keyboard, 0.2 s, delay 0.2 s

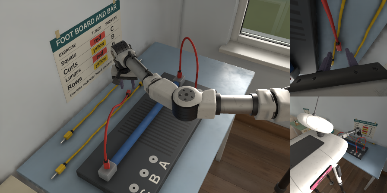R -80 794 932, 7 98 20, -99 5 11, 42. Base. Camera 855, 0 68 73, 100 0 0

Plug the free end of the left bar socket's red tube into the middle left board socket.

> f11 s1
